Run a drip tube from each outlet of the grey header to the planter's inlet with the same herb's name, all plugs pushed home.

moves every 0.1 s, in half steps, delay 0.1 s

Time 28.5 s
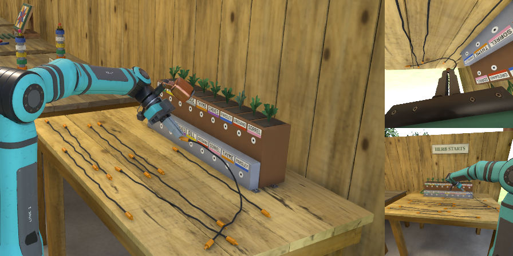C518 R493632633567567468544499590004

R479598597498528501500
R472594600498530501500
R465588605500532500500
R457580606501532502500
R449572609500534500500
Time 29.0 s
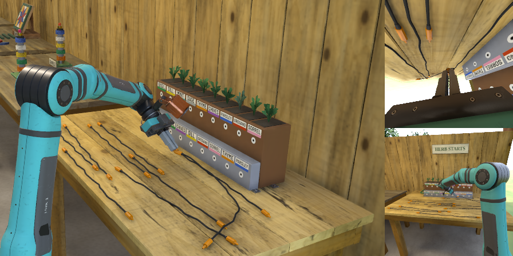C518 R488651654559567455561500579004

R441564610501534502500
R433556611500534500500
R432550608500534500500
R433544601500532500500
R445538583500526500500
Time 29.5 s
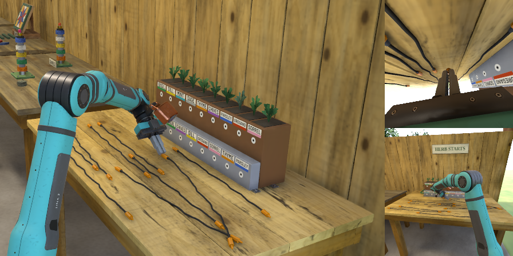C518 R476664676547567442578500563004

R457532565501518502500
R471526544
R480522530
R487514516
hold
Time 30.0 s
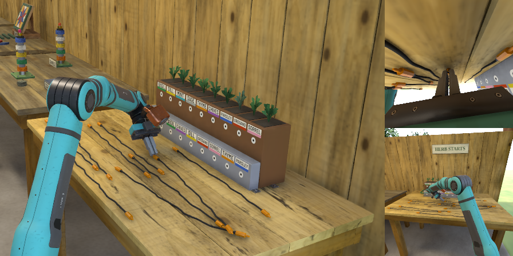C518 R468670688540567438584500554004

hold
hold
R498500501503500501526
R497494499
R497480499
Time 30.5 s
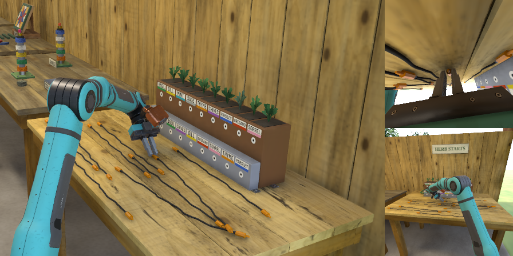C518 R468671688540567437584500554023

R498462496
R498444496
R501432497
R501434497
R499446498
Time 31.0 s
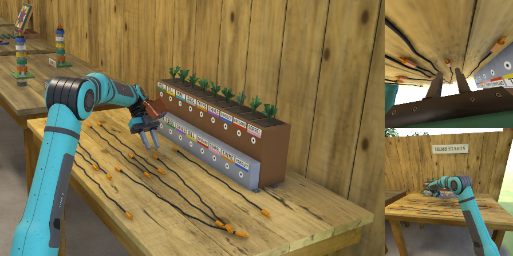C518 R468662688540567438584500554030

R498466496
hold
hold
R499496498
hold
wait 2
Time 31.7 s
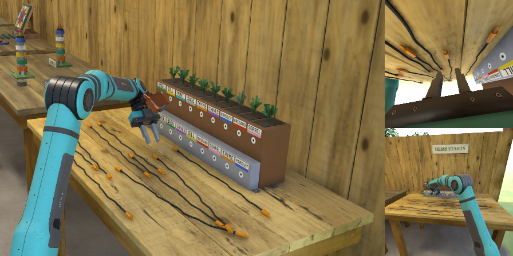C518 R468657688540567438584500554030

hold
hold
R500496496
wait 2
R498498479
R494500459503502501500
R489500425506502504500
R485502398509504505500
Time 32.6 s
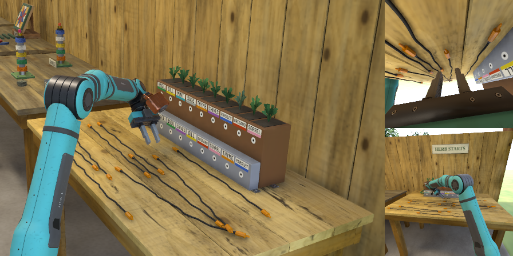C518 R468658686540567438584500554030

R482504376509504505500
R480504366510506504500
R480506366511506506500
R481504374509506507500
R485504398507504506500
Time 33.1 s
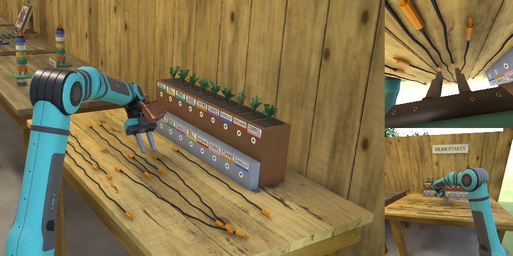C518 R465659666537572441585500552030

R490502427506504504500
R493500457503502501500
hold
hold
hold
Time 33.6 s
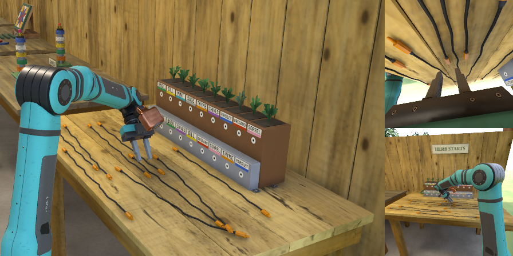C518 R463660649533575443587500550030

R499496498
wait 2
R501508493500500500497
R505522487500498500500
R509536479
R510546477
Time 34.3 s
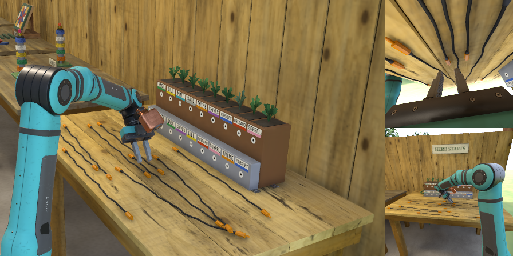C518 R463662648533575443587500550027

R509544479500498500500
R507540484
R504532490
R503526492
hold
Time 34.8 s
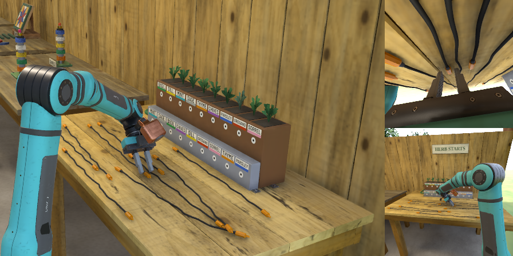C518 R465670645534575443586500551027

hold
hold
R499498498502500499473
hold
hold
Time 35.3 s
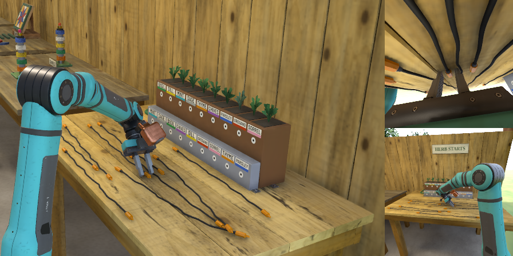C518 R465672645534575443586500551017

hold
R499496498
R500484500
R500472504500498500500
R502462514500490500500
R503460529500480500500
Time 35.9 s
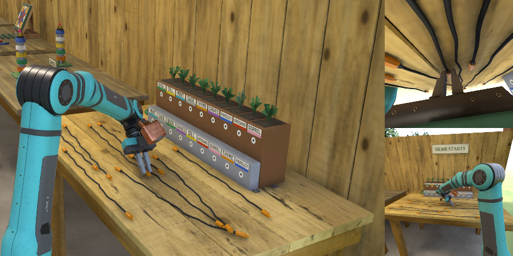C518 R465670645534575444586500551012

R504458548500470500500
R505456565500462500500
R504462569500462500500
R503470566500464500500
R501480562502466499500
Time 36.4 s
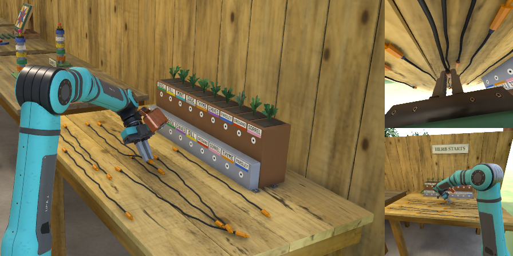C518 R466662656545575452573500568012

R500484565502462499500
R500490575502458499500
R500492586500452500500
R498496596500450500500
R498496600502448499500
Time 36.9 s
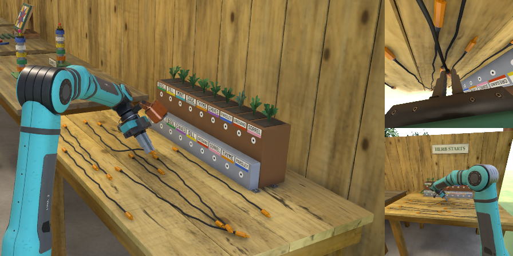C518 R466660671556575466551501586012

R498496600502448499500
R498496600502448499500
R498498600502448499500
R498498602502448499500
R498496602503446501500
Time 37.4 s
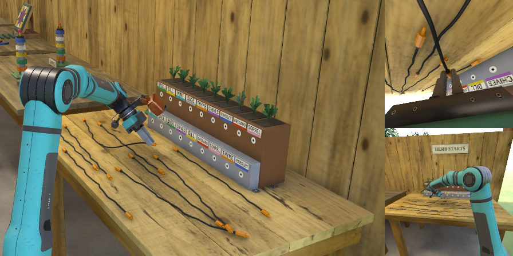C518 R466660692565575488518501598012

R498496600503446501500
R498496600502446499500
R499498598502448499500
R500498591502450499500
R502498579503452501500
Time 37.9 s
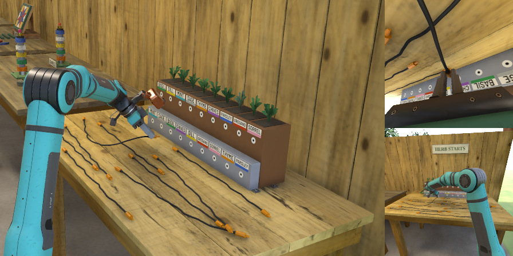C518 R465660712565575511482501598012

R504498563503460501500
R507500549502466499500
R517504547502470499500
R529510549500472500500
R535512544501474502500
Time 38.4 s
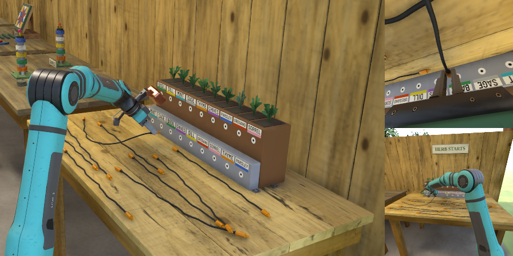C518 R467661725560575528457500590012

R538510534500480500500
R532506521502486499500
R528500515
R519498510
hold
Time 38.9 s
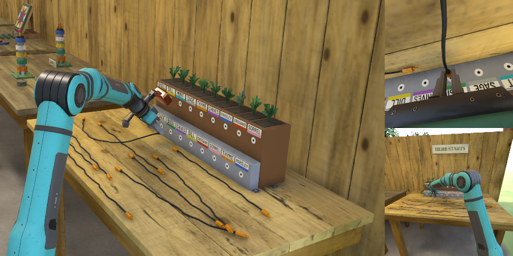C518 R474663731556575535447500585012

R503496501
hold
hold
R504496500
R512498504
R517498506
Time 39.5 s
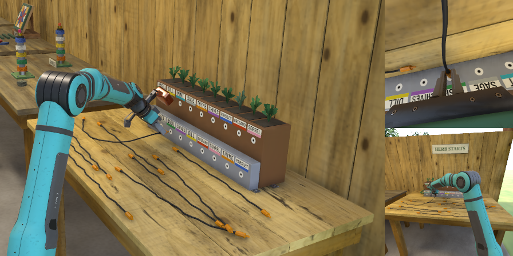C518 R475663732556575535447500585012

R518498508
R516496508
R516496508
R519496510
R522498511503500497500
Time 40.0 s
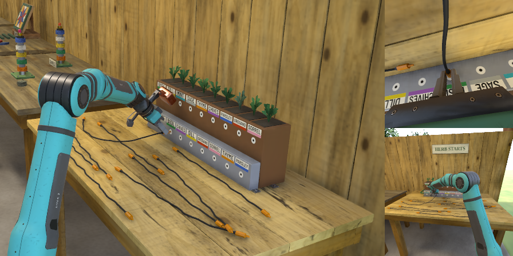C518 R477663734555576534447500585012

R523498510
R527498513506498493500
R532500515
R533500517507498491500
R529500514
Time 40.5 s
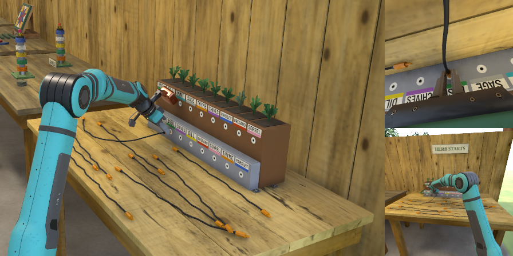C518 R479663734555576535447500585012

R524498512
R514498507503500497500
R501496502502500499500
R498496501
hold
hold
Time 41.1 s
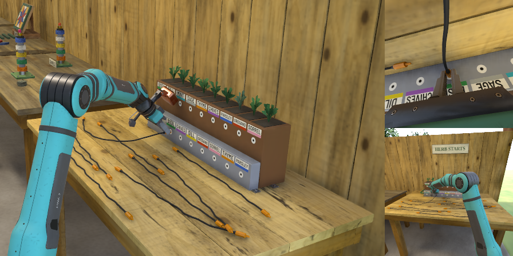C518 R479663734555576535447500584012

hold
R498494496500500500500 B500500500
hold
hold
hold
R498496496
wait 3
R499496498
hold
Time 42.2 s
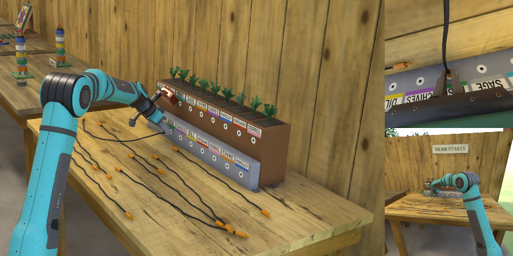C518 R479663734555576535447500584012

hold
hold
R498496496500500500518
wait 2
R499496498
hold
R495484493
R491472489502500499537
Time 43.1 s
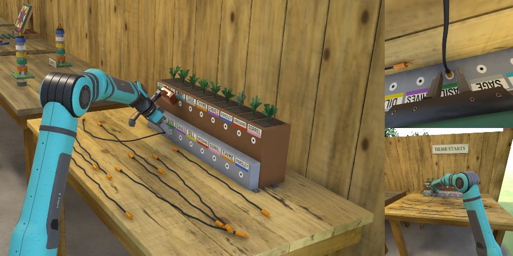C518 R479663734555576535447500585030

R489466483502496499500
R492470481502490499500
R495480478500480500500
R501486476500470500500
R503490471500460500500
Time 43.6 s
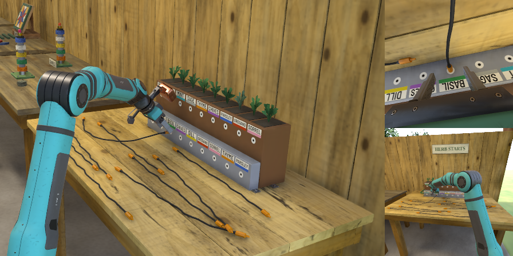C518 R478659732554576537443500582067

R504494466500456500500
R507498465500452500500
R506498463500452500500
R509498464500452500500
R509496464500456500500
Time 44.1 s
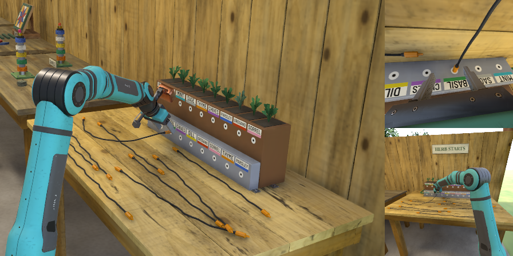C518 R479658726541576551421501562067

R507498465500456500500
R508498467501458502500
R508498467501458502500
R509498468500458500500
R508498467502456499500
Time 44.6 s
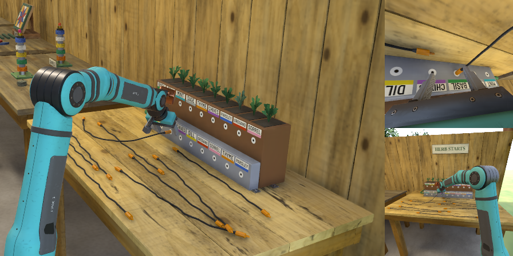C518 R480659719523576561406500535067

R507498465502454499500
R508498462500454500500
R508498462500452500500
R508498462500452500500
R509498464501450502500
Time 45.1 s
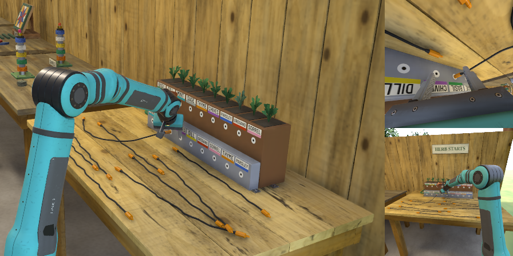C518 R482659713504576565400500505067

R507498465501450502500
R507498465501452502500
R507498465500454500500
R507498465500458500500
R506498472500464500500
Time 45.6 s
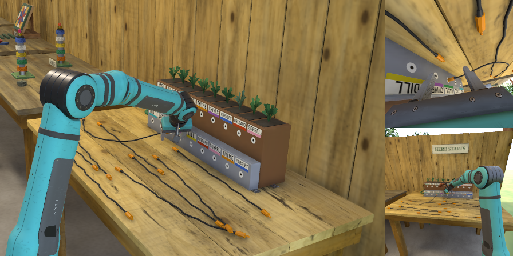C518 R484659706482575563404500472067

R504498479500474500500
R501498487500484500500
hold
hold
hold
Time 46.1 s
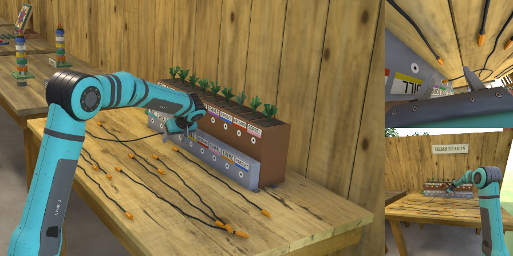C518 R485659702471576559411500455067

hold
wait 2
R503502501500506500468
R504508505500514500500
R508520510500526500500
R510528515500536500500
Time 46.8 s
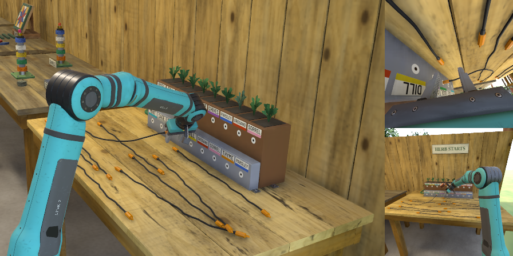C518 R486660703472576559409500458035

R511532517502542499500
R509532518502542499500
R508530514502534499500
R506528510500524500500
R505530507
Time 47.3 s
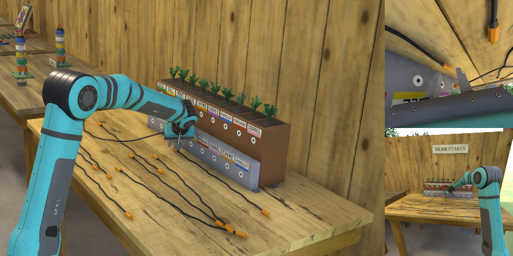C518 R488667706488575565402500482035

R502528506
R500520504
hold
hold
R499498498502500499465
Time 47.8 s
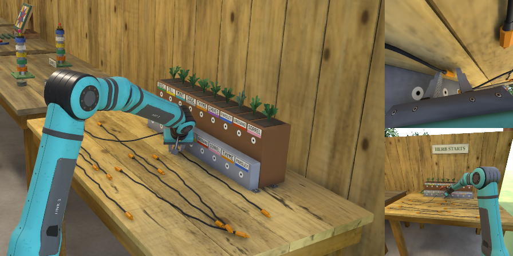C518 R488672708492576565401500487035

hold
R499498498500500500500
R499500498
R498498496
R498486494
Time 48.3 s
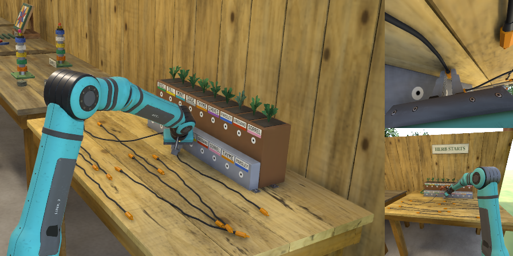C518 R488672708492575565401500487012

R496472491500502500500
R492460481500508500500
R487456469500518500500
R484454450500530500500
R485456437500536500500
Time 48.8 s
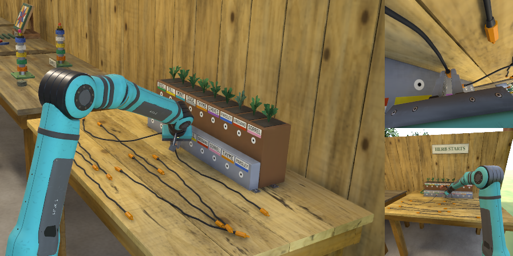C518 R487667705495576565400500493012

R493460434501536497500
R502472436501534497500
R513482441499534498500
R522486437500538500500
R533488428500542500500
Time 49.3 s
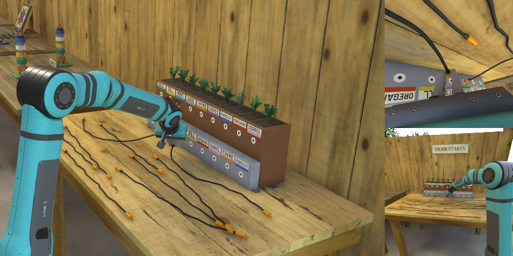C518 R487661693511575565401500517012

R542492418500546500500
R548494411500550500500
R552496410500552500500
R554496409499552498500
R554498411499552498500
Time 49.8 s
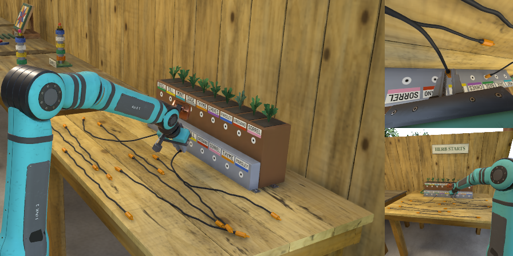C518 R496660677531575558412499548012

R552498421499550498500
R546498432499548498500
R537500448499540498500
R532502463499532498500
R538506476500528500500
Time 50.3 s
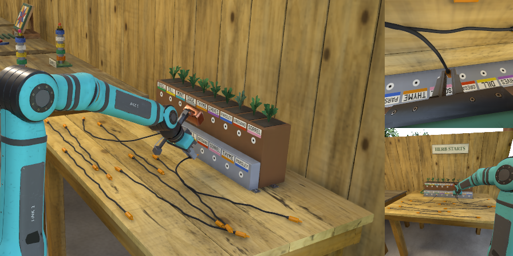C518 R506660663548575545432500573012

R545510488500528500500
R548512500500524500500
R543510511500520500500
R536504515
R528500515
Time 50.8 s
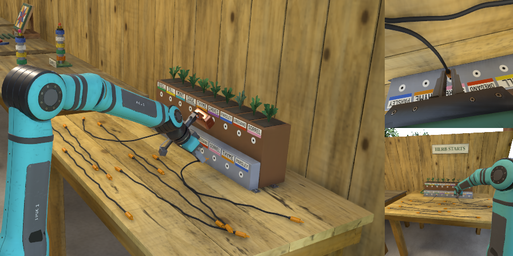C518 R514663662555575536445500584012

R519500510
hold
hold
hold
hold
R504498500500502500500
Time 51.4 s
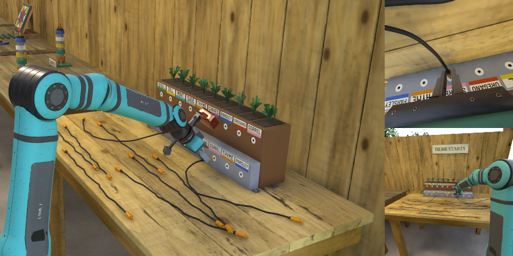C518 R517663664555575535446500584012

R512496504
R516496507
R518496508
R516498507
R516496507501500497500
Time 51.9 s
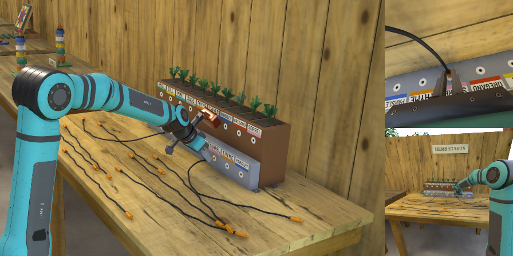C518 R519663665555576535447500585012

R519498510
R519498510502500495500
R523498510
R527500513504500494500
R530500516505500491500
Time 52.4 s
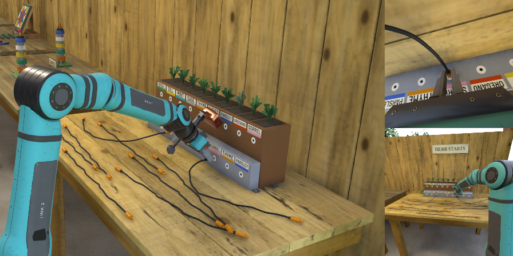C518 R521663666555576534447500585012

R529500514
hold
R524500512
R510498503503500497500
R497498497500500500500
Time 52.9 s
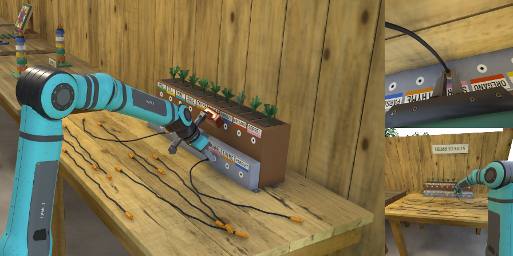C518 R522663667556575535447500585012

R494496496
hold
hold
hold
R498496496500500500518
hold
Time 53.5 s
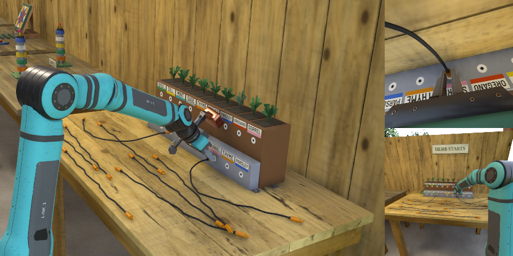C518 R522663667556575535447500585012

hold
hold
R497496497
R489484494
R481472490
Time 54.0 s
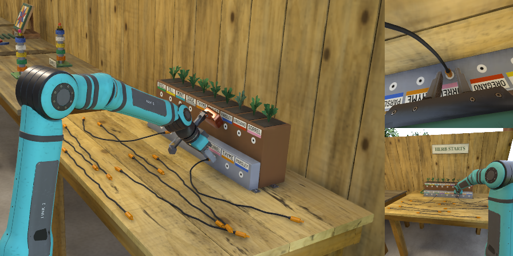C518 R522663667556575535447500585030

R475466491500496500500
R470470495500490500500
R461480501500480500500
R450488505500470500500
R439492510500460500500
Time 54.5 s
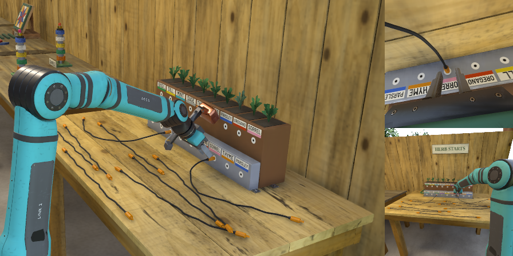C518 R517658666554575537443500582030

R430494513500454500500
R424498516501450502500
R422500516501450502500
R422498516503450501500
R422500516500450500500
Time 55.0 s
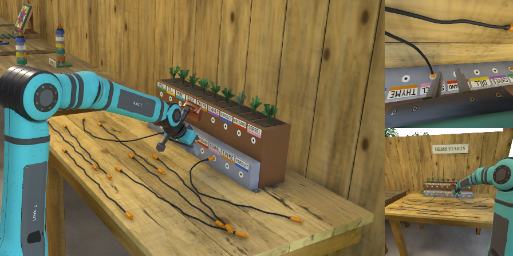C518 R504658669540576551421501561030

R422500516500450500500
R422498516500450500500
R422498516501450502500
R421498517503448501500
R421500517501448502500
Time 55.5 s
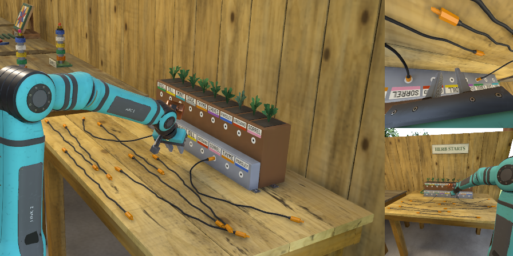C518 R489658672521576562405501531030

R421500517501448502500
R422500516501450502500
R422500516501450502500
R422500516501450502500
R422500516501450502500
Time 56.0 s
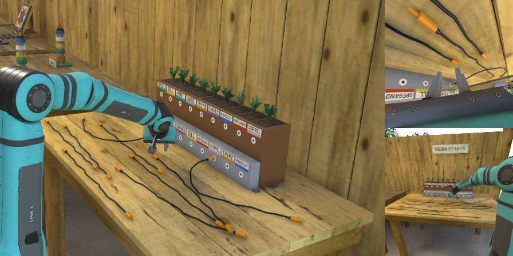C518 R475659675501575566400501500030

R422500516498448501500
R422500516498450501500
R424500516500452500500
R432498514501456502500
R444498512501464502500
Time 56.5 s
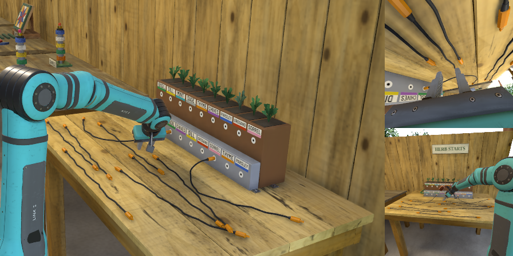C518 R458659679477576561407501464030

R460498508499472503500
R476498503
hold
hold
hold
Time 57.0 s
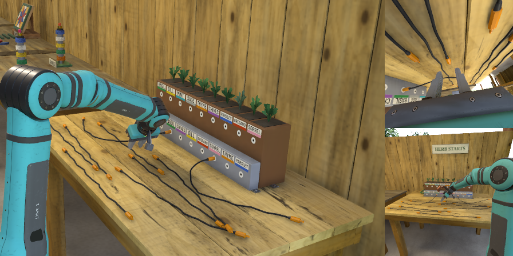C518 R450660681465576555415500447030

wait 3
R496508502
R492520507502498499500
R486538514502496499500
R483546518
R484546515500496500500
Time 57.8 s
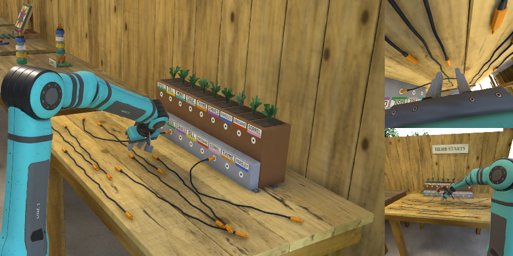C518 R449662683465575556415500447030

R487538510
R491530506
R494526502
hold
hold
